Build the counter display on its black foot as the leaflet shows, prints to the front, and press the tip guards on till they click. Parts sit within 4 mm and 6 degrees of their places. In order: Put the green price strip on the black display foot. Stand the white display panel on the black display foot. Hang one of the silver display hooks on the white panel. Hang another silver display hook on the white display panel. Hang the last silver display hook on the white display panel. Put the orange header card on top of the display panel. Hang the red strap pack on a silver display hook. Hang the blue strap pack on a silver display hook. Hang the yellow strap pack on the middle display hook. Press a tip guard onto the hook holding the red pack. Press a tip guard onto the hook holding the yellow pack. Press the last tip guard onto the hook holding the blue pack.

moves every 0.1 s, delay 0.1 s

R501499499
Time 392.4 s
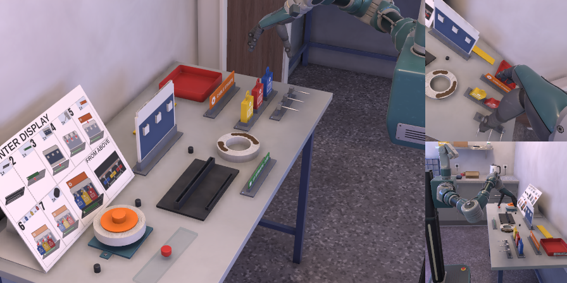C534 R541714684500600499407500538096t515488623i521606624m504606625r487607622l472604602e623698725

hold
Ri501500500r500489501l500498501
R500500498i502500500m501500500r500458494l502476507
Ri502500500m502500500r502437467l506446496
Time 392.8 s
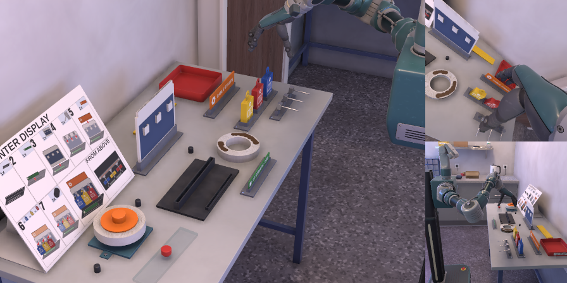C534 R541714684500600499407500538096t515488623i521606624m504606625r487604622l472604603e623698725

Rm502500500r503451448l507440468
Rl505463455
Rl501490466
Rl500500486
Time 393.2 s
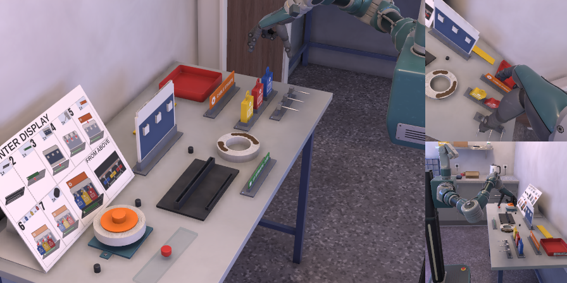C534 R541715684500600499407500538096t515488623i523606624m506606625r490540572l479537569e623698725

Rr500500498l500502495
R501497498r500501496l500501497
R501493498e501494500
R500486499r500500498e502487500
